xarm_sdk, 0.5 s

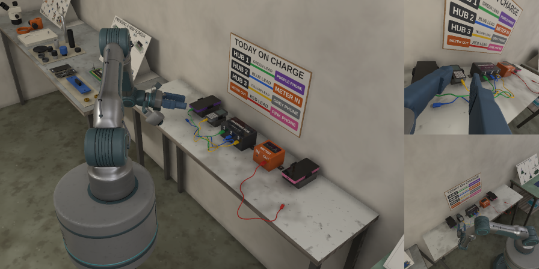R 448 430 989, 93 -29 -23, -31 -95 -3, 40. Base. Camera -99 -1096 2024, 31 74 -59, 93 -38 1
arm.set_servo_cartesian([448.0, 430.3, 989.3, -172.8, -76.7, -25.0])
arm.set_gripper_position(377)
base.move(0.0, 0.0, 0.0)

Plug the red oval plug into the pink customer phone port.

arm.set_servo_cartesian([448.8, 382.0, 991.6, -168.5, -73.4, -50.4])
base.move(0.0, 0.1, 0.0)
